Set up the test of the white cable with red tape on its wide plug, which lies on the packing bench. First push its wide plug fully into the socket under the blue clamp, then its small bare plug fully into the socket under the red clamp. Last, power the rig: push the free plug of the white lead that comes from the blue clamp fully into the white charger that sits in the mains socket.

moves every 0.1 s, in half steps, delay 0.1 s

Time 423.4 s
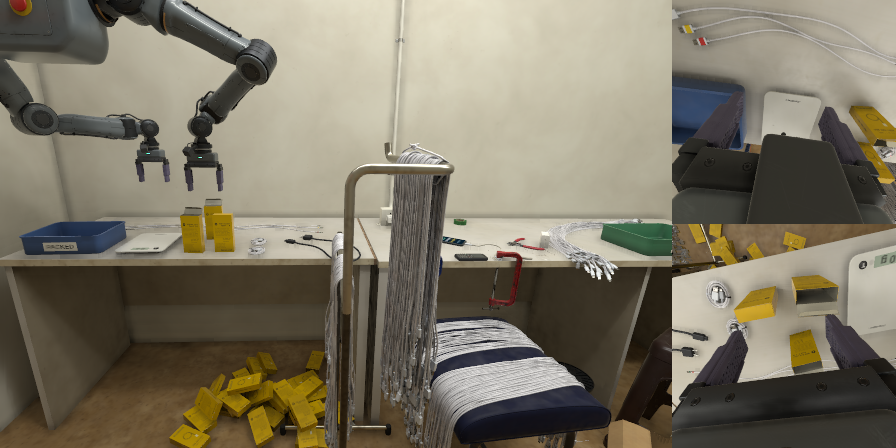C516 R380558542500600500400500495094e439459506 L303560600500600500600500505094e256500524

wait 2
Le499496510
hold
Le499492519
Le498488526
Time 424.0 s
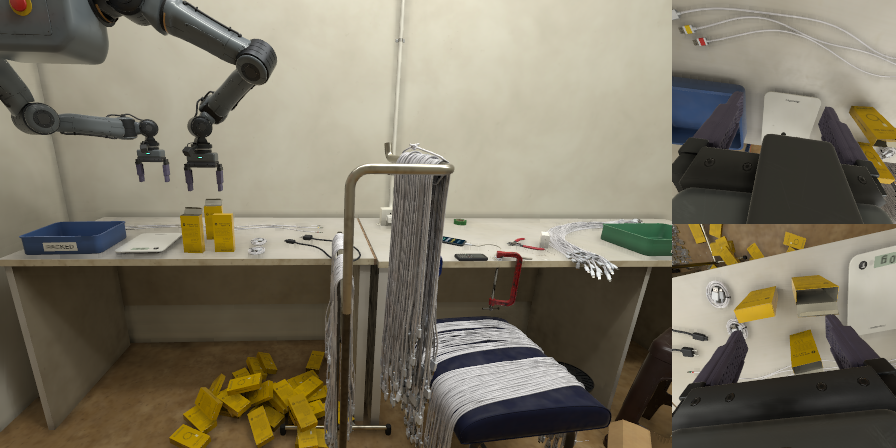C516 R380558542500600500400500495094e439459506 L303560600500600500600500505094e256499526

Le498486526
Le498486526
Le497486531
Le495484532
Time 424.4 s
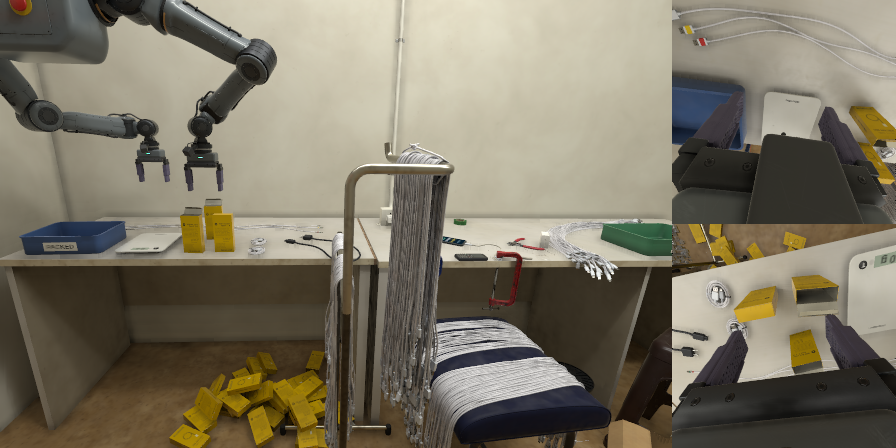C516 R380558542500600500400500495094e439459506 L303560600500600500600500505094e255496532

Le493480533
Le491478537
Le488476541
Le486474540
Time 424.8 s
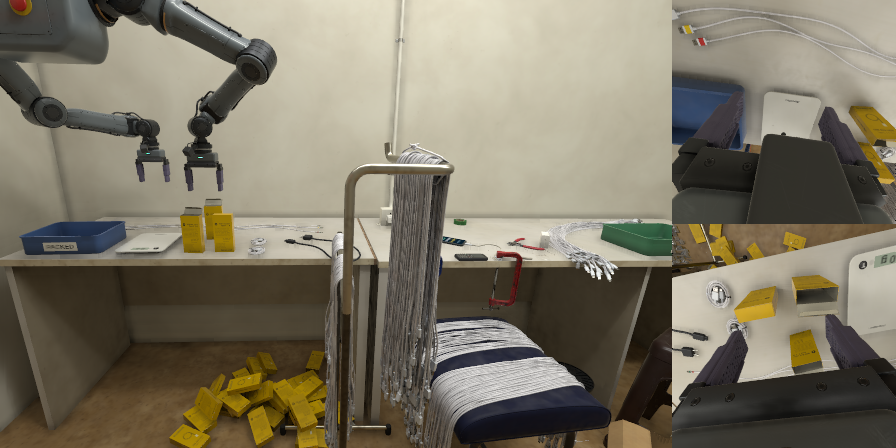C516 R380558542500600500400500495094e439459506 L303560600500600500600500505094e253491540

Le484472541
Le483470539
Le482470537
Le484468536
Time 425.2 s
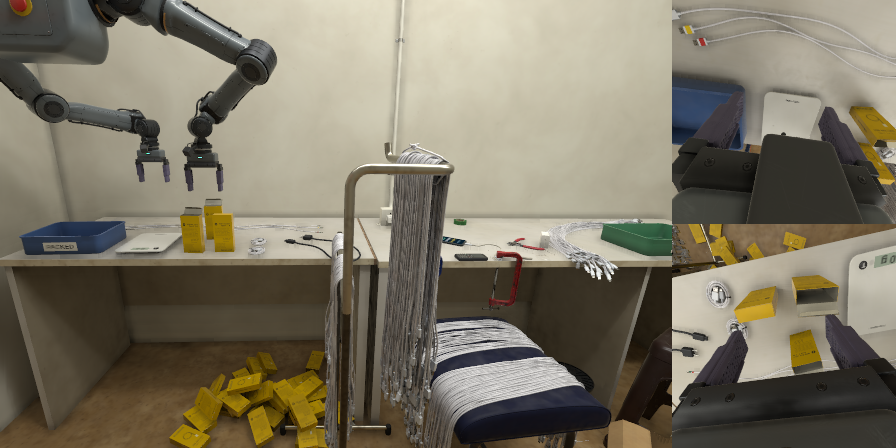C516 R380558542500600500400500495094e439458506 L303560600500600500600500505094e249485548

L500500500e484468534
Le486468533
Le486466533
Le490464531
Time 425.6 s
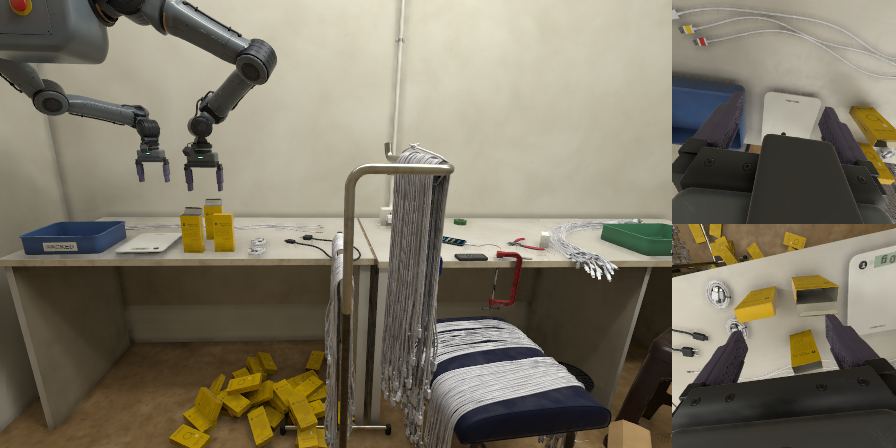C516 R380558542500600500400500495094e439459506 L303560600500600500600500505094e246478556

Le491464530
Le493462529
Le495462528
R498500501500498500460 L498498501500500500460e496462525
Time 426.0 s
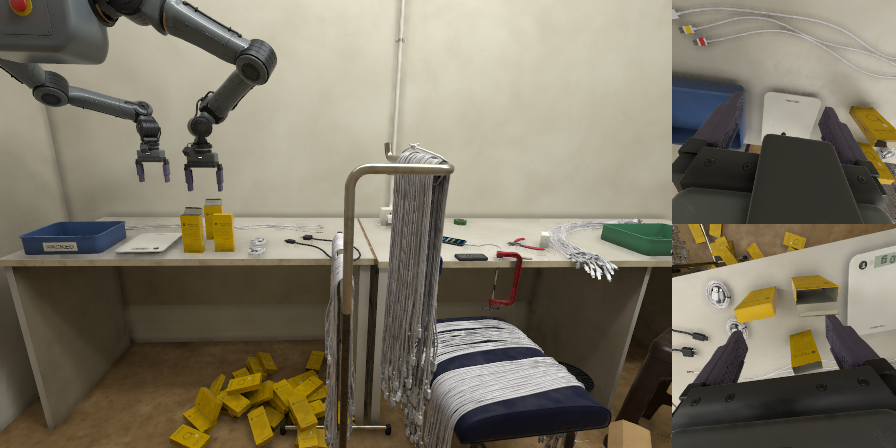C516 R380558542500600500400500495094e439459506 L303560600500600500600500505094e244470562

R480498513500490500460 L483496502500502500460e482474517
R454496528500480500460 L466492505500506500460e465486508
R428496544500470500500e452568549 L444488506500508500460
R415494554500462500460e440564581 L434484509500510500460
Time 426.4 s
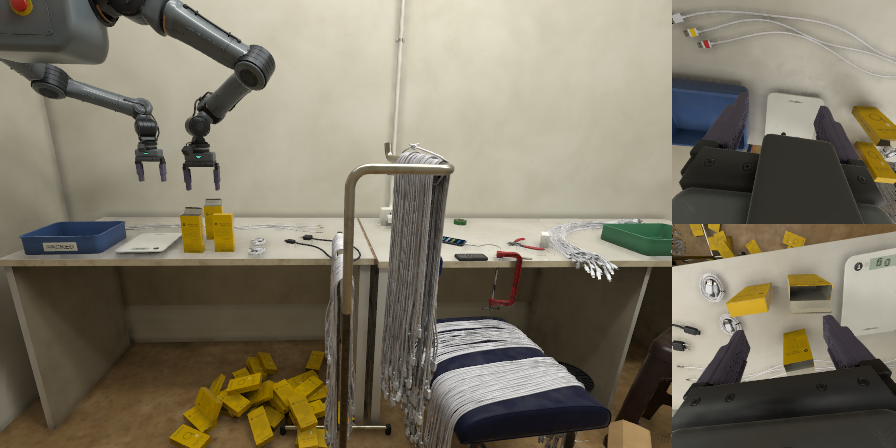C516 R373558546500600500401500484074e433468512 L298559601500600500600500502067e237466565

R405492559500458500460e434546607 L428484510500512500468
R401492561500456500463e426524623 L426484511499512498500e435482502
R400492562500454500500e422504628 L423484510497512499500e434476500
R401492564500454500500e416488626 L423482510500512500500
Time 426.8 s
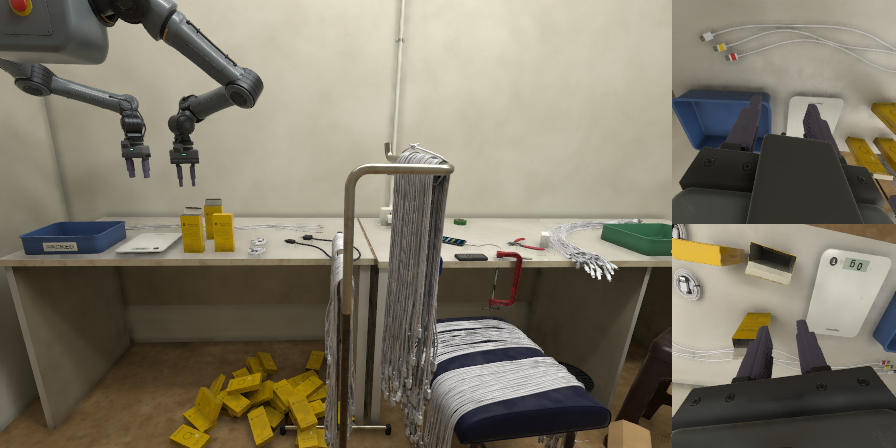C516 R349556561499600500414500449015e417474537 L280554603500600500600500493031e222462565

R401492564500454500500e410472623 L424484508500514500500
R400492562500456500500e404458615 L424484508500514500500
R400490562500456500500e398446604 L423482510500512500500
R400490562500454500500e392436594 L423482510500510500500
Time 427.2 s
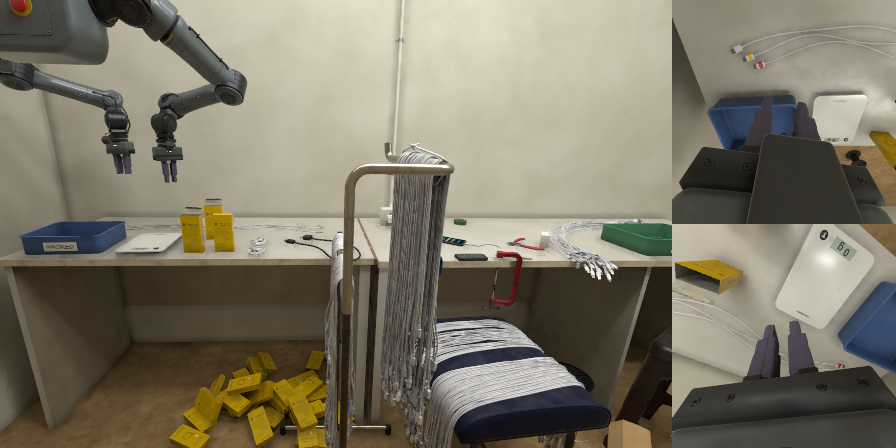C516 R330555573500600500433500426015e396465563 L265551605500600500599500484027e209458562

R401492564500454500500e388442575 L430486509500510500500
R401492564500454500500e390464549 L437486510498510501500e461476492
R401492561500454500500e391480530 L453488505498508501500e471470498
R401492561500456500500e390482520 L465492503500506500500e478470501
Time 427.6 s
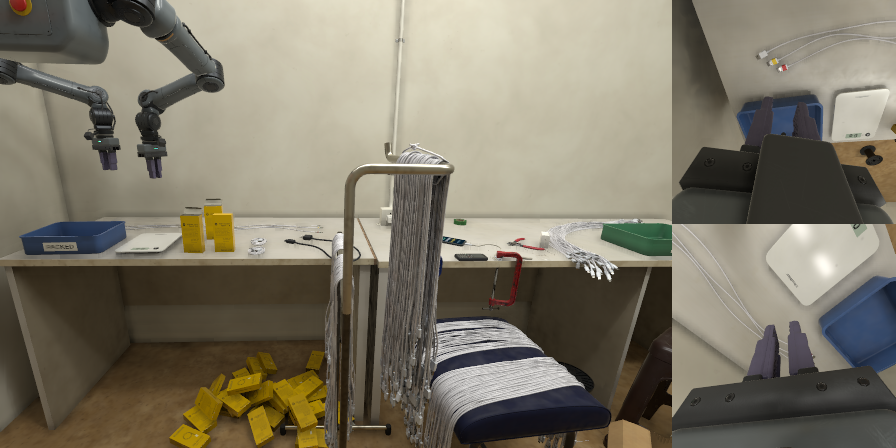C516 R308553587500600500463500407015e371456575 L250548607500600500597500476027e200453560

R407492556501460502500e395480512 L480498502e487480501
R418492550501462502500
R438494541500470500500 L502500499
R455496530500480500500
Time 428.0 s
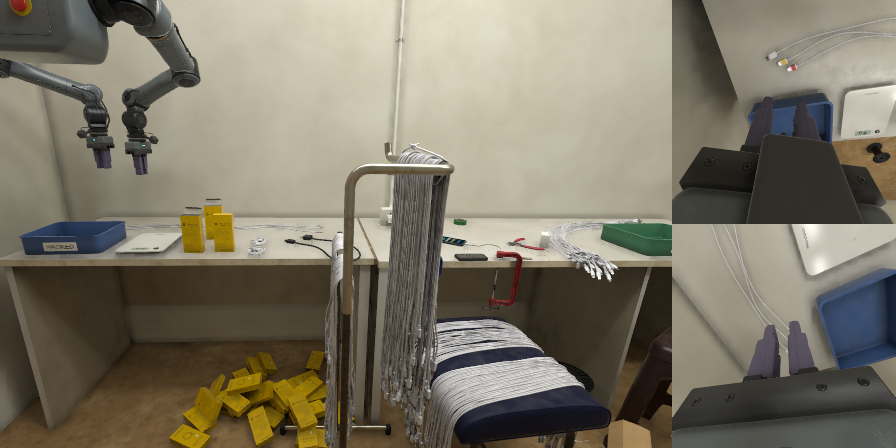C516 R288551600500600499495499400015e350452576 L247547607500600500597500474027e198451561

R474498514501488502500
hold
R501500502502500499500
hold
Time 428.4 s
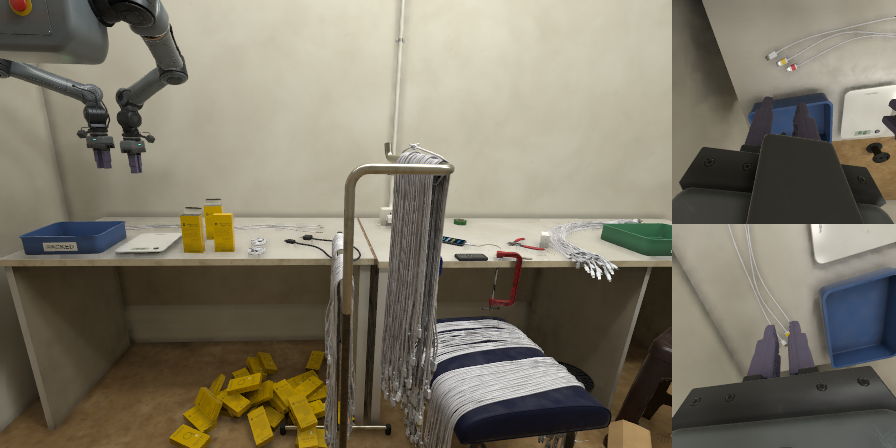C516 R284551602500600500500500400015e346452576 L247547607500600500597500474027e198451561

hold
hold
B502500508
B504499524
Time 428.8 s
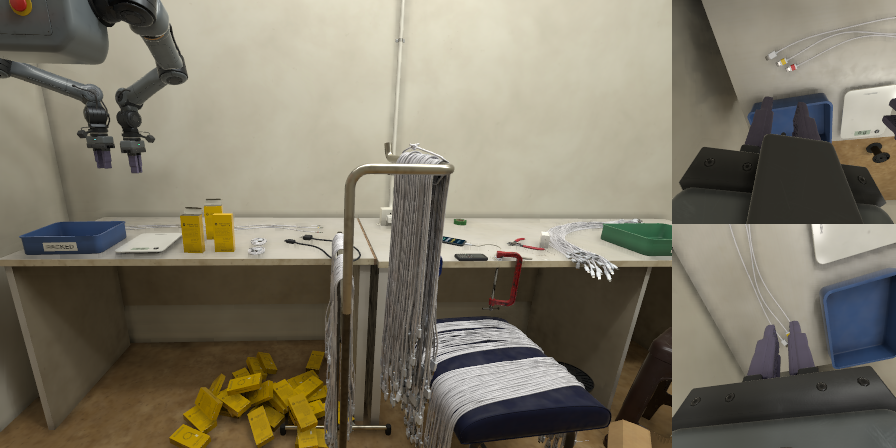C516 R284551602500600500500500400015e345452576 L247547607500600500597500474027e198451560

B507498541
B510498554
B511498562
B511497563
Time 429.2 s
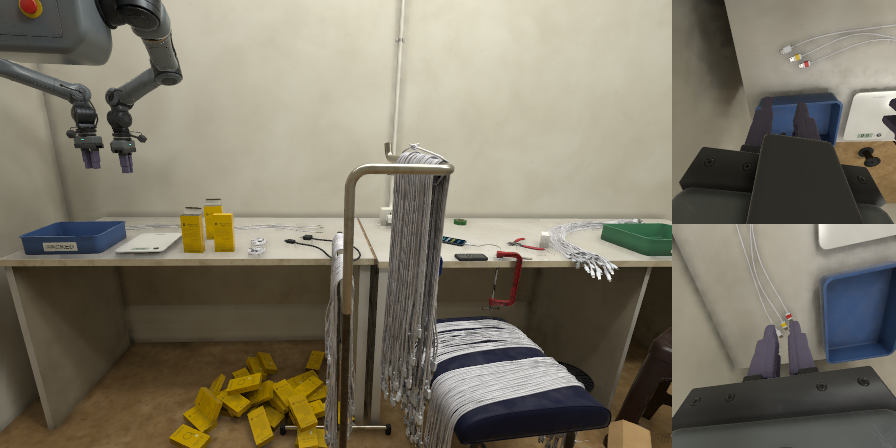C516 R269551602500600500514500401015e331452586 L231547602500600500599500488027e188451547

B511497559
B509498548
B506499533
B502500515
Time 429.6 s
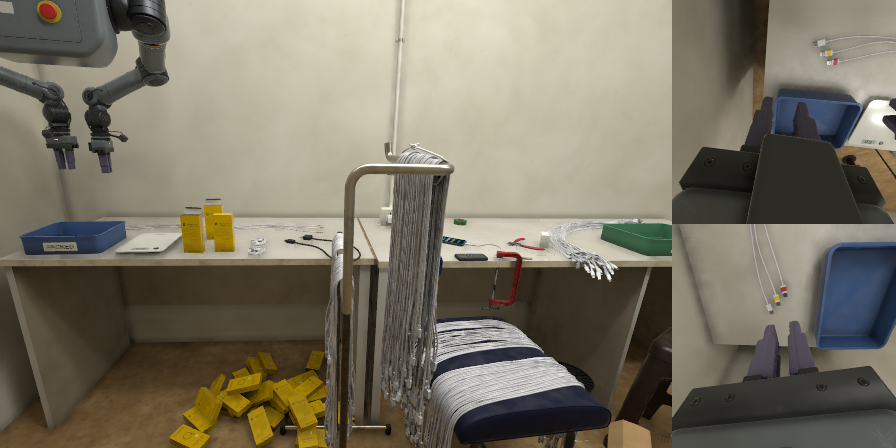C516 R250551600500600500530500405015e316452593 L213547594500600500600500504027e180451534

hold
hold
hold
hold
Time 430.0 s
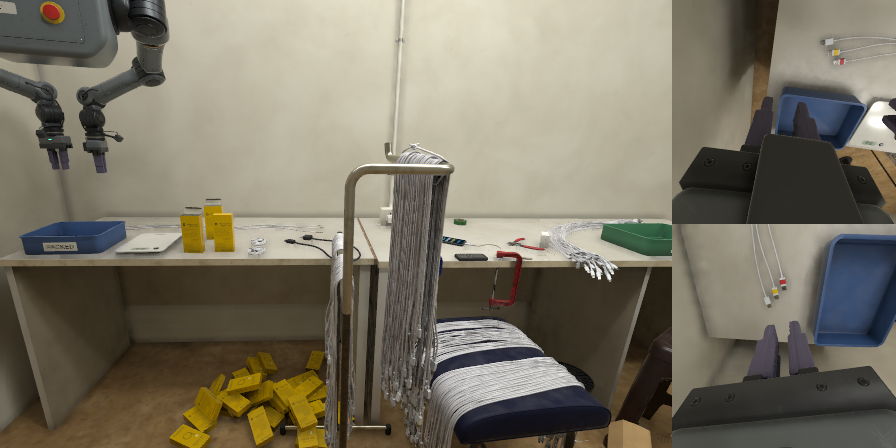C516 R249551599500600500531500405015e315452593 L212547593500600500600500506027e180451533

hold
hold
R500502500 L500502500
R500512500e500512500 L500512500e500512500
R500526500e500526500 L500526500e500526500
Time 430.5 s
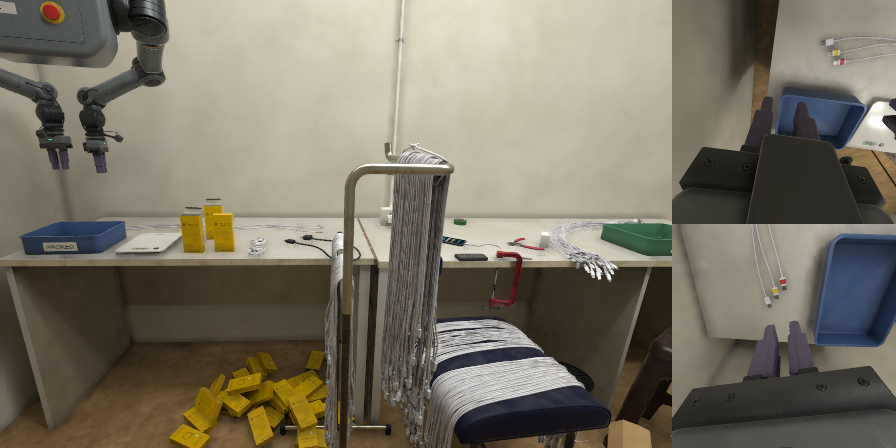C516 R249552600500600500531500405015e315453593 L212548593500600500600500506027e180452533

R502538499e500538500 L501540497e500538500
R500548500e498544496 L500548500e502544499
R500548500e498544496 L500548500e503544501
R499542498e499540498 L500542500e500540500
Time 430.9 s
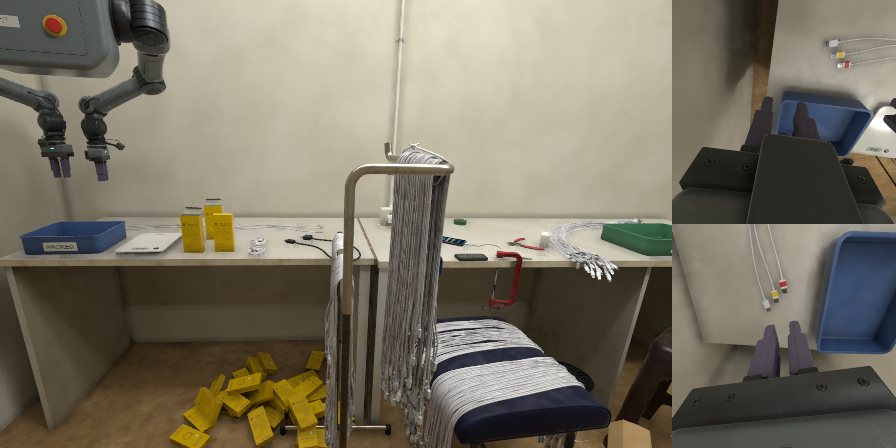C516 R249562599500600500531500405015e315462593 L212558593500600500600500506027e180461533

R500538500e500540500 L500538500e500540500
R500538500e500538500 L500538500e500538500
R500538500e500536500 L500538500e500536500
R500536500e500536500 L500536500e500536500
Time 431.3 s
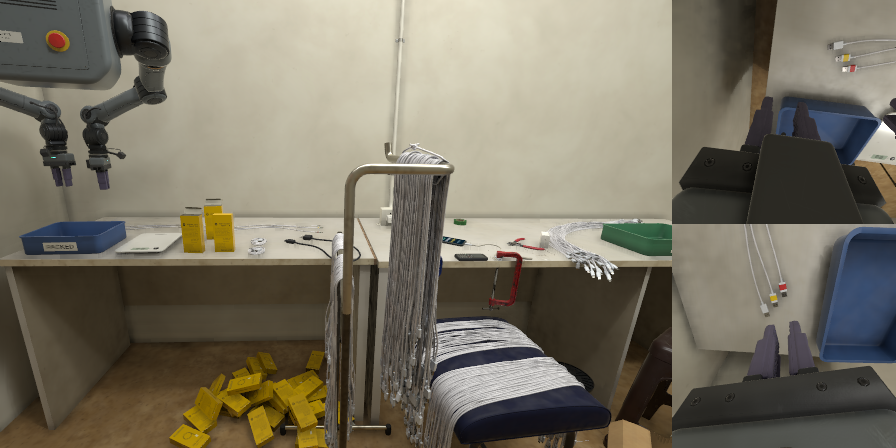C516 R249571599500600500531500405015e315470593 L212568593500600500600500506027e180469533

R500534500e501536502 L500532500e500536500
R500536500e501538502 L500536500e500538500
R500536500e501538502 L500536500e498538501
R500528500e503534505 L500530500e497534499
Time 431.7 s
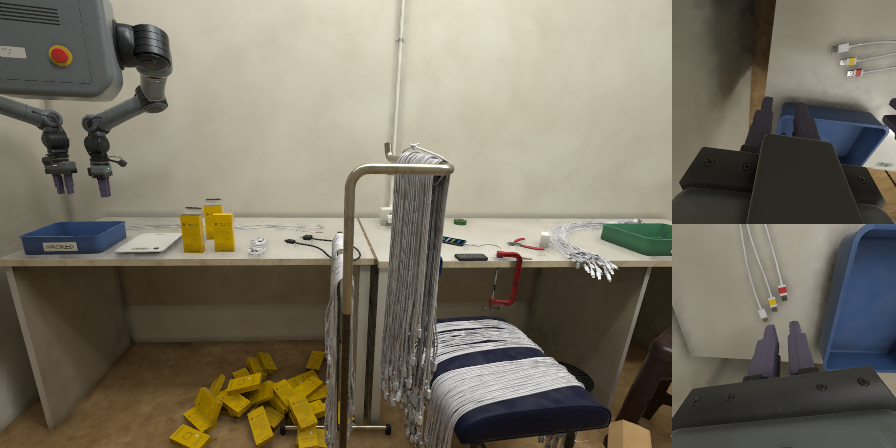C516 R249578599500600500531500405015e315479593 L212575593500600500600500506027e180477533

R500514500e502520504 Le497520499
hold
L498500501
hold
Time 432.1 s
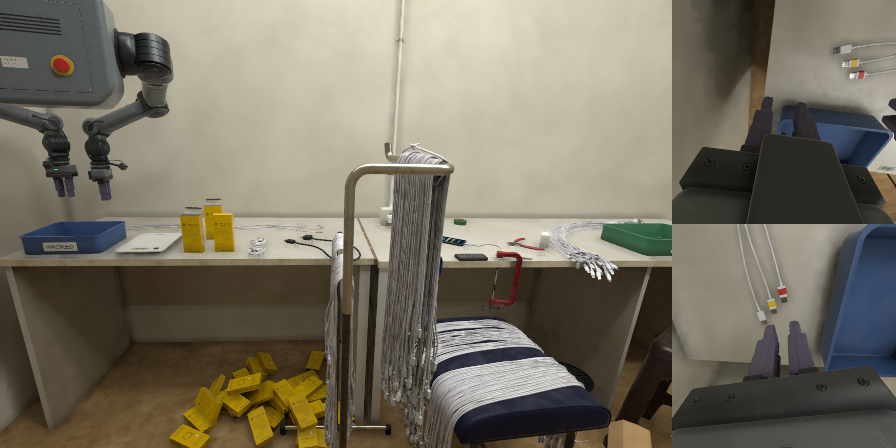C516 R249580599500600500531500405015e315481593 L212576593500600500600500506027e180480533

hold
R497524499
R495548498
R493572492
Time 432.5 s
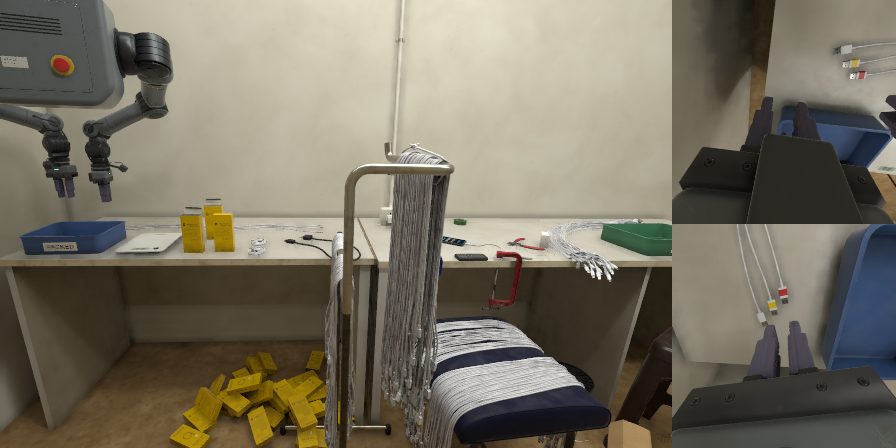C516 R248587599500600500531500405015e313484591 L212577593500600500600500506027e180480533

R493586495500498500500
R493594495
R493590495
R496570497
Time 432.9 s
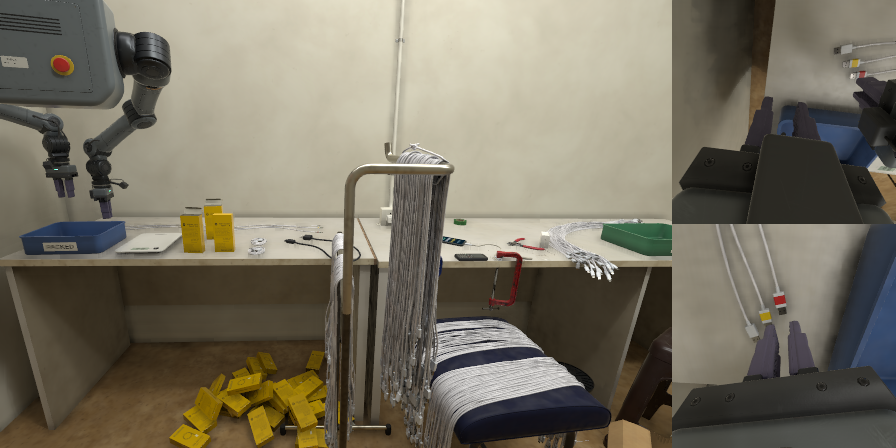C516 R247605598501600499532499405015e304494578 L212577593500600500600500506027e180480533

R500546500
R499522503 L501500502
hold
hold
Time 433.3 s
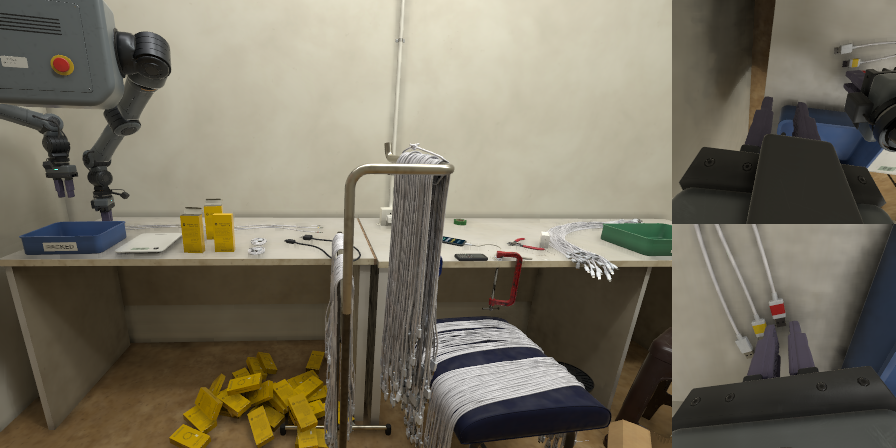C516 R247611598500600500532500405015e298498568 L212577593500600500600500506027e180480533

hold
R502512499500498500500e499502498
R498518501501496502500e493504488
R489514501e492494493
